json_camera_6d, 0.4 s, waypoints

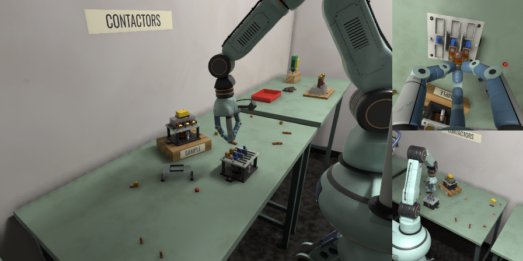R 117 25 866, 14 93 35, -85 29 -44, 5, tips 0 -13 146, 12 8 146, -4 2 145. Base. Camera 512, -3 -91 -41
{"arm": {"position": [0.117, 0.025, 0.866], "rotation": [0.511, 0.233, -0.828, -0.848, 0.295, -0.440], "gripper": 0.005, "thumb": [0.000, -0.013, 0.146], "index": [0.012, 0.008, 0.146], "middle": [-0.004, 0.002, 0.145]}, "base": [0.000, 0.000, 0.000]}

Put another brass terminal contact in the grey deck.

{"arm": {"position": [0.141, 0.031, 0.912], "rotation": [0.402, 0.259, -0.878, -0.905, 0.261, -0.337], "gripper": 0.000, "thumb": [0.000, -0.004, 0.142], "index": [0.002, -0.001, 0.139], "middle": [0.003, -0.002, 0.141]}, "base": [0.000, 0.000, 0.000]}
